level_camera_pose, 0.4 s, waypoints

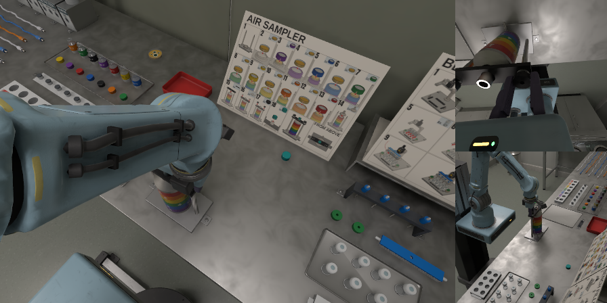R -47 454 195, 0 100 0, 90 0 -43, 27. Base. Camera 664, 3 86 52, 100 -4 0
R488614299500600500590500457027 B500500500

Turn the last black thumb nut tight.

R488614298500600500590500456041 B500501500
